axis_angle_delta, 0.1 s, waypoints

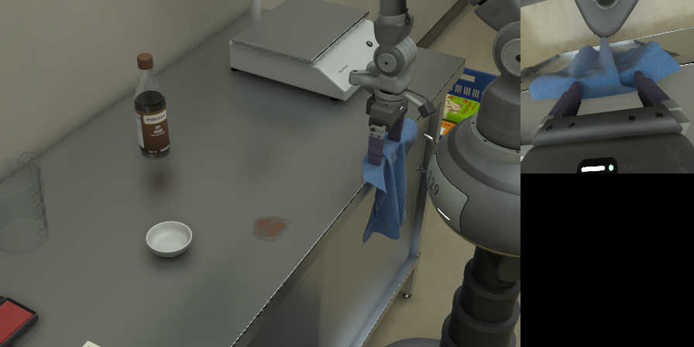R 175 -236 13, 0 0 -100, 70 71 0, 94. Camera 733 973 925, -18 -78 -60, -97 23 -1

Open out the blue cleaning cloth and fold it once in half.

position: 6.0 -3.1 -0.1; rotation: 0.10 0.08 -0.99 0.8
